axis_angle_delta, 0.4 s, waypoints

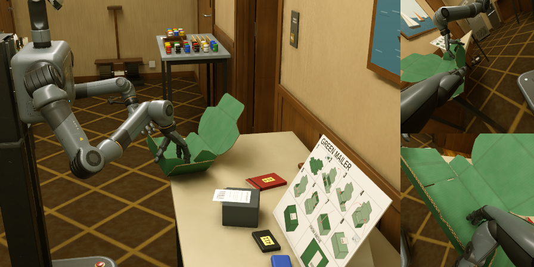R 476 -83 839, -29 -17 -94, 83 44 -34, 96, tips 17 -13 122, 29 106 124, 6 105 125, -18 107 121. L 359 296 817, 6 -11 -99, -42 90 -12, 28, tips 58 -103 74, 33 -142 97, 6 -153 101, -22 -144 96. Base. Camera 376 -1782 1605, 12 93 -36, 99 -14 -2

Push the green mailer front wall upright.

right position: -0.4 -0.4 -1.5; rotation: -0.34 0.94 -0.02 3.5; thumb: 0.1 0.1 0.0; index: 0.0 0.0 0.0; middle: 0.0 1.0 -0.1; ring: 0.0 0.0 0.0
left position: -7.7 -3.1 0.2; rotation: 0.35 0.29 0.89 3.3; thumb: 0.0 0.0 0.0; index: 0.0 0.0 0.0; middle: 0.0 0.0 0.0; ring: 0.0 0.0 0.0
base: 0.0 0.0 0.0
